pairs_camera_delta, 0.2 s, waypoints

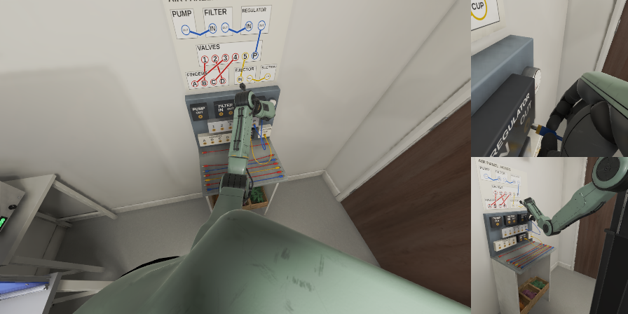R 137 -227 886, -8 13 99, 99 -13 10, 0, tips 23 43 128, 25 66 130, 8 54 76, -14 51 67. Base. Head -65 52. Camera 1625, 0 -62 -79

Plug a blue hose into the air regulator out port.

position x=-1 y=-5 z=+3 rotation rx=+0.1 ry=+0.0 rz=+0.0 thumb thumb_x=+3 thumb_y=+15 thumb_z=-7 index index_x=+3 index_y=-14 index_z=-8 middle middle_x=+0 middle_y=-1 middle_z=+0 ring ring_x=+0 ring_y=+0 ring_z=+0 | base forward=+0 left=+0 turn_left=+0.0 | head pan=+0.1 tilt=+0.0
